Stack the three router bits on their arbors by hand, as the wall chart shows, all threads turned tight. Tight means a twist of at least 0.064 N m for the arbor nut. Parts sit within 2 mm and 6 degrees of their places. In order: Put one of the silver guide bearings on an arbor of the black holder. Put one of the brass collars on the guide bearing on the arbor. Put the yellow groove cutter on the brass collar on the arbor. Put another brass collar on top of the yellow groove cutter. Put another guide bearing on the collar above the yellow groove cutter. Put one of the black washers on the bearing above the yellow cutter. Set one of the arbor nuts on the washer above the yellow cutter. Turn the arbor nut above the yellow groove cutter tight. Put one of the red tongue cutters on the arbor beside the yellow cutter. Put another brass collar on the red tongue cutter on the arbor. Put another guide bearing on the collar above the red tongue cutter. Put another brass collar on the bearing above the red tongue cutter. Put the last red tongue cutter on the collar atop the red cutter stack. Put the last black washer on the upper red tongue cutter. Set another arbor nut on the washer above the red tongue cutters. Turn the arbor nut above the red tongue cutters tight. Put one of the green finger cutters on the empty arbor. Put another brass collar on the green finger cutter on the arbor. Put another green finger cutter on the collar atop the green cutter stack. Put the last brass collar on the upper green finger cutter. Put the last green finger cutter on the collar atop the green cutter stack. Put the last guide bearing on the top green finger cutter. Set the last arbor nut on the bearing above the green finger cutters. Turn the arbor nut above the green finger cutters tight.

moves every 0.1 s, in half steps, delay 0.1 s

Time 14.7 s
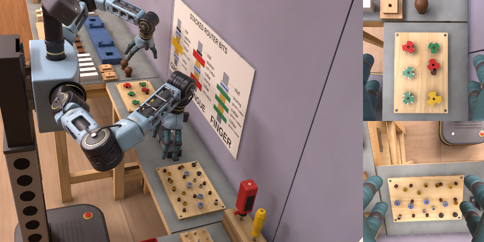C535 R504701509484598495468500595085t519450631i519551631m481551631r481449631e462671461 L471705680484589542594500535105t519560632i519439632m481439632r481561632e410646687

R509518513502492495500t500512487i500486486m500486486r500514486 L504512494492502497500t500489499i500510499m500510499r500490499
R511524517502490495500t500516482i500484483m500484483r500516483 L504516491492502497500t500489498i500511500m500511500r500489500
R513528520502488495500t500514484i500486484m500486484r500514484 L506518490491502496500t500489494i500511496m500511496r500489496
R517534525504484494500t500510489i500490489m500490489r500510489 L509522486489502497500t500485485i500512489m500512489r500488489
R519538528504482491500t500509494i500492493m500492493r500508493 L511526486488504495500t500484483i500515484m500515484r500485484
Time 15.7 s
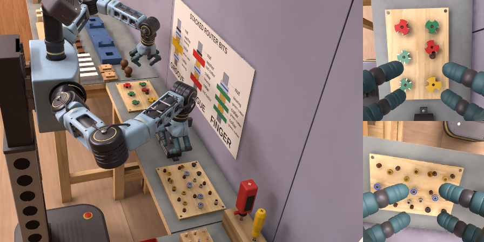C535 R513717520494600496447500585023t519481608i519520608m481520608r481480608e467670464 L476716674491596527595500531037t519526610i519473612m481473612r481527612e412653690

R531562543510472488500t500501502i500499502m500499502r500501502 L517544476478506493500t500496498i500506498m500506498r500494498
R531562543510472488500t500499501 L518546475476506492500t500499500i500501499m500501499r500499499
R530562541510472488500t500498502 L520548474476506492500t500497498i500506497m500506497r500494497
R530560541510474488500i500502501m500502501r500498501e525498523 L520548474476506492500t500502500i500499499m500499499r500501499
R528560542511474490500 L518548475476506492500t500502501
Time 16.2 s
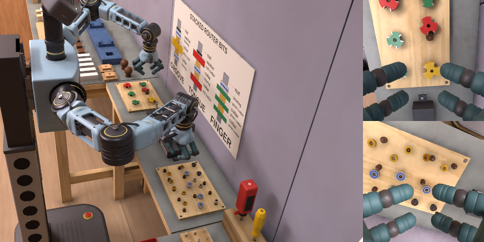C535 R520730529502600502431500572018t519483609i519517609m481517609r481483609e472671468 L481726669496599512596500526030t519523609i519477609m481477609r481523609e413658692

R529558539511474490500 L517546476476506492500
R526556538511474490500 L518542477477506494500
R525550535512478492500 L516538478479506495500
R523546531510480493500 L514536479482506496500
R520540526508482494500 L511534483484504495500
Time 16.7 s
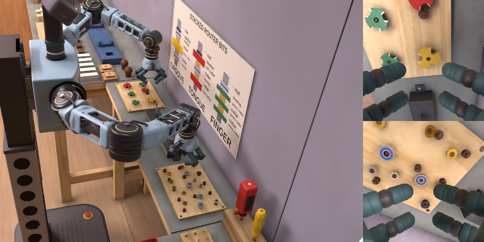C535 R526743537506599510419499558019t519483609i519518609m481518609r481482609e477672473 L485735664500600495598501522034t519526610i519475609m481475609r481525609e415664693

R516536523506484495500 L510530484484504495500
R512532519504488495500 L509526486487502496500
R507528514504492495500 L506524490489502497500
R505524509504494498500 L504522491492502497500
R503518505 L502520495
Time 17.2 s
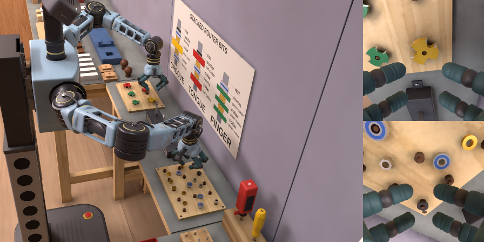C535 R529750542508599514413500550019t519483609i519518609m481518609r481482609e480675476 L488742660503599485598500520034t519526610i519475609m481475609r481525609e416668693

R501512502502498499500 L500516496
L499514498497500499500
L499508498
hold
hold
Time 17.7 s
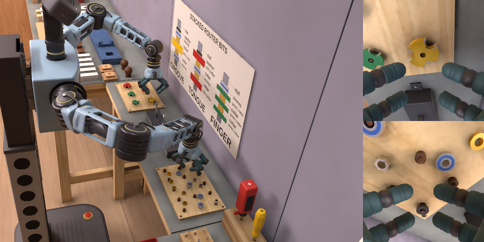C535 R530752542508598515413500549019t519483609i519518609m481518609r481482609e480675476 L488745660503598483598500519034t519526610i519475609m481475609r481525609e417669693

hold
R497498499500512500500
R498496496502526499500
R497496495502546499500e495490496
R495494491503564496500
R494494488503586496500
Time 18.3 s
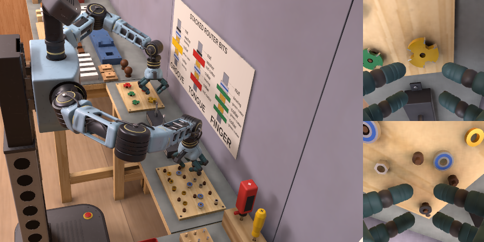C535 R530752542511598514423500563019t519483609i519518609m481518609r481482609e479674475 L488745660503598483598500519034t519526610i519475609m481475609r481525609e417669693

R494492483503604496500
R490492480503618496500
R486492478502626495500e502494504
R481492476501628493500e507492510
R479492477499624494500e513492516
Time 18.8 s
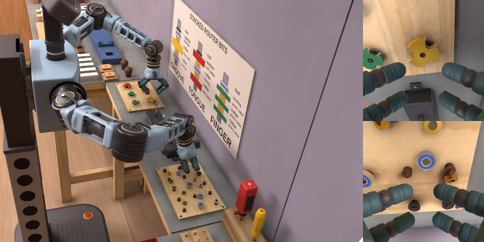C535 R528751537522598502492500600019t519483609i519518609m481518609r481482609e478674474 L488745660503598483598500519034t519526610i519475609m481475609r481525609e417669693

R478492480499612494500e514494518
R480496483498594496500e514496518
R483506489498570496500e513500516
R487512493499548498500e512504514
R491512496499526498500e508500512
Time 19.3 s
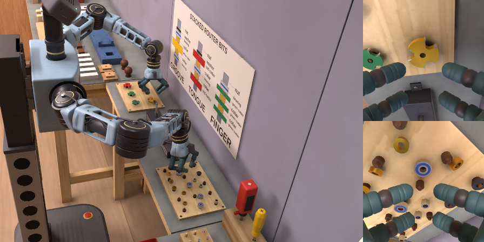C535 R525750533520597485560500580019t519483609i519518609m481518609r481482609e481673477 L488745660503598483598500519034t519526610i519475609m481475609r481525609e417669693

R495508498500512500500e505500506 Le505498497
hold
hold
hold
hold
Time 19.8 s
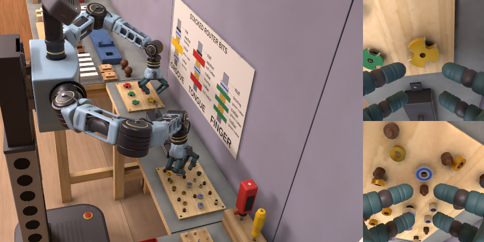C535 R524752533519597483566500575019t519483609i519518609m481518609r481482609e481673478 L488745660503598483598500519034t519526610i519475609m481475609r481525609e417668693

R498512501
R498524501
R498528501
R497524499
R497514499
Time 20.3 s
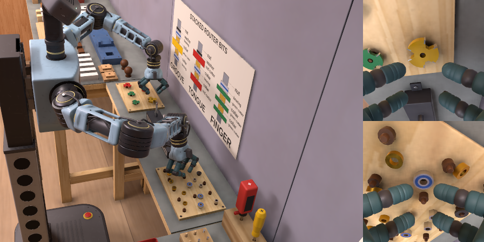C535 R524756533519597483566500575019t519483609i519518609m481518609r481482609e482674479 L488745660503598483598500519034t519526610i519475609m481475609r481525609e417668693

hold
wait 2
Rt500505500i500495500m500495500r500505500
hold
Rt500505500i500495500m500495500r500505500
Rt500500499i500495500m500495500r500505500
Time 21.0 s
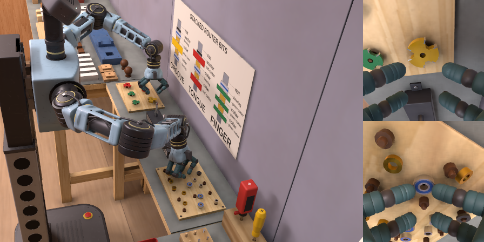C535 R524757533519597483566500575012t519486609i519514609m481514609r481486609e482675479 L488745660503598483598500519034t519526610i519475609m481475609r481525609e417668693

Rt500499500i500500499m500495500r500505500
Ri500500499m500495500r500505500
Ri500501500m500495500r500505500
Rm500495500r500505500
Rt500502499i500498499m500499499r500501499
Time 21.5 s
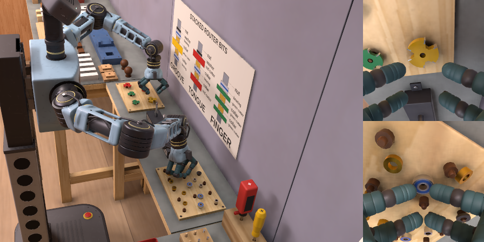C535 R524757533519597483566500575012t519486609i519514609m481507609r481493609e482675479 L488745660503598483598500519034t519526610i519475609m481475609r481525609e417668693

Rt500503498i500495498m500498497r500502497
Rt500503499i500496499m500498498r500502498
Ri500496498
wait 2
R499492498
R498480501
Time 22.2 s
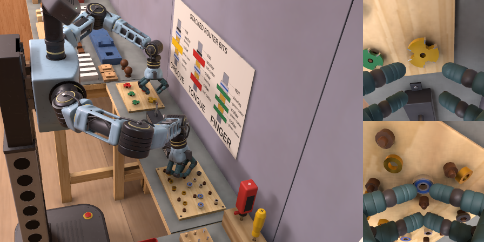C535 R524757533519597483566500575011t519486609i519513609m481507608r481493609e482675479 L488745660503598483598500519034t519526610i519475609m481475609r481525609e417668693

R496460513499494498500
R491444531499486498500
R483430563500472500500
R476424593500458500500e524464546
R469418619500446500500e531456565
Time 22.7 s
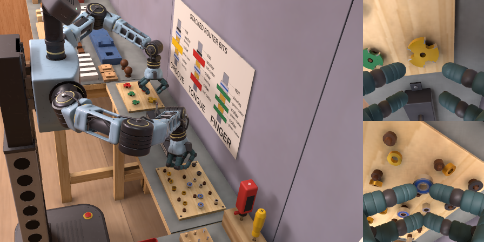C535 R523747540521597485558500581011t519486609i519513609m481507609r481493609e483671481 L488745659503598483598500519034t519526610i519475609m481475609r481525609e417668693

R464416635500440500500t500503498m500498498r500502498e534454579
R462420641500438500500i500495497m500497498r500503498e532460585
R461432642500436500500t500504497i500494496m500497497r500503497e530464593
R458452650500434500500i500493496m500496497r500504497e528474607
R454470659501430502500t500505497e525484615
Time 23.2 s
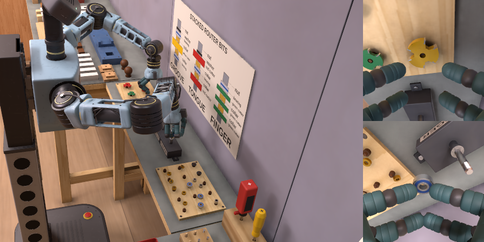C535 R515731569526596495517501599011t519486609i519513609m481506608r481494608e490662500 L488745660503598483598500519034t519526610i519475609m481475609r481525609e417668693

R449484668503426501500i500492495m500496497r500505497e519494625
R447488671503424501500e512502629
R447488669502424499500r500504497e503508629
R447490660503428501500e496516623
R453492641503436501500e489516609
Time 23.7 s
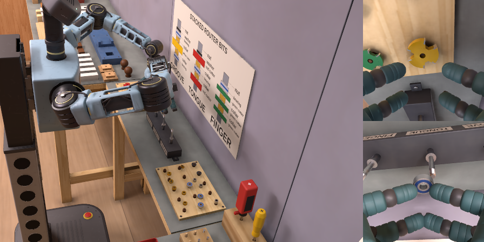C535 R505727605524597508464501593011t519487609i519513609m481506608r481494608e492661527 L488745660503598483598500519034t519526610i519475609m481475609r481525609e417668693

R459496618504446500500
R471506583504462498500
R481516550504474498500
R492516524
R497510508t500504498i500493496r500503498
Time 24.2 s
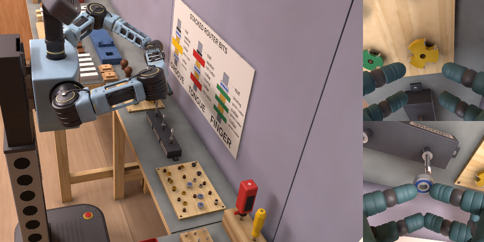C535 R498728626520597516436501577011t519487609i519513609m481506608r481494608e490665541 L488745660503598483598500519034t519526610i519475609m481475609r481525609e417668693

Rt500503498i500495497m500498499r500501499
Rt500502499i500496498m500499500
hold
Rm500499499
Ri500496497
hold
